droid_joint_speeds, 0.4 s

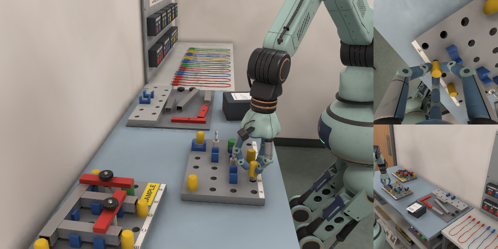R joints -52 39 87 -11 47 118, 345 453 919, 5 2 -100, 51 -86 1, 19, tips 0 -16 147, 16 9 146, -16 9 147. Torso joints 277. Base. Camera 425 1221 1370, 11 -91 -41, -99 -12 0

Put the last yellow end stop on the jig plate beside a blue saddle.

[0.01, 0.05, 0.00, 0.00, -0.05, 0.00, 0.97, 0.000, 0.000, 0.000, 0.000, 0.000, 0.000, 0.000, 0.000, 0.000, 0.000, 0.000, 0.000, 0.000]
